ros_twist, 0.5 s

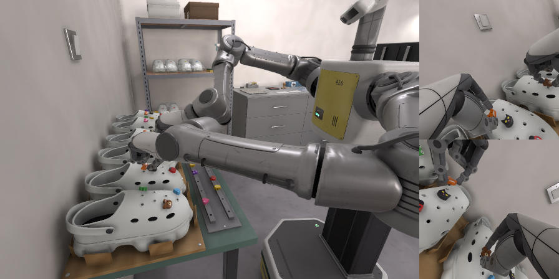R 734 44 130, 37 -32 -87, 93 19 32, 7, tips 16 34 134, 17 66 136, 7 48 68, -11 46 60. L 752 218 145, 35 -36 -87, -86 25 -45, 8, tips 16 -33 134, 17 -67 135, 7 -49 68, -11 -47 60. Camera 586 732 430, -3 -92 -39, -100 3 -1

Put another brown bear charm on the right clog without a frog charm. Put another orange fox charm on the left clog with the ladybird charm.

right_twist: {linear: {x: 0.015, y: -0.008, z: -0.029}, angular: {x: -0.01, y: -0.06, z: 0.00}}
right_gripper: {position: 0.000}
right_thumb: {thumb_x: 0.000, thumb_y: 0.000, thumb_z: 0.000}
right_index: {index_x: 0.000, index_y: 0.000, index_z: 0.000}
right_middle: {middle_x: 0.000, middle_y: 0.000, middle_z: 0.000}
right_ring: {ring_x: 0.000, ring_y: 0.000, ring_z: 0.000}
left_twist: {linear: {x: 0.010, y: -0.007, z: -0.028}, angular: {x: 0.00, y: -0.01, z: -0.04}}
left_gripper: {position: 0.000}
left_thumb: {thumb_x: 0.000, thumb_y: 0.000, thumb_z: 0.000}
left_index: {index_x: 0.000, index_y: 0.000, index_z: 0.000}
left_middle: {middle_x: 0.000, middle_y: 0.000, middle_z: 0.000}
left_ring: {ring_x: 0.000, ring_y: 0.000, ring_z: 0.000}
